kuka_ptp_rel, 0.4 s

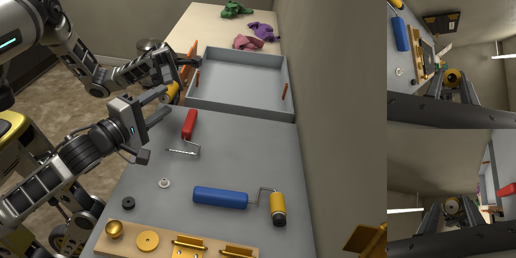R joints 9 6 -23 122 -118 39 47, 434 45 1035, 51 84 16, 15 10 -98, 46. L joints 13 23 -2 116 -80 60 19, 440 94 1041, 34 -94 6, -35 -6 93, 30. Torso joints 381. Base. Camera 587 -510 1395, -11 79 -60, 98 19 7

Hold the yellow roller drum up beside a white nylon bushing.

R: PTP_REL {A1 0.31, A2 -2.36, A3 -1.29, A4 -0.71, A5 -3.64, A6 0.15, A7 1.26}
L: GRIP(0.4)
